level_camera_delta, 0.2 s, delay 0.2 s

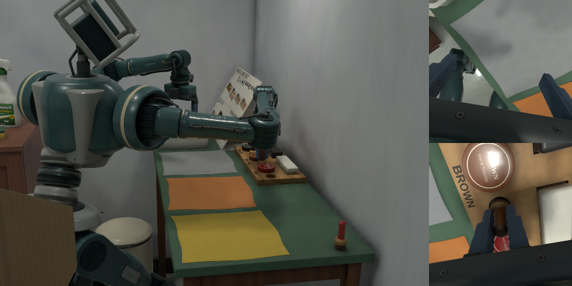R 168 530 1609, 1 100 1, 98 -1 17, 17. L -116 429 1710, 0 100 0, 82 0 -57, 110. Base. Camera 584, 0 29 96, 100 -1 0

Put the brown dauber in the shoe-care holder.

R500500500500500500515 L500500500 B500500500
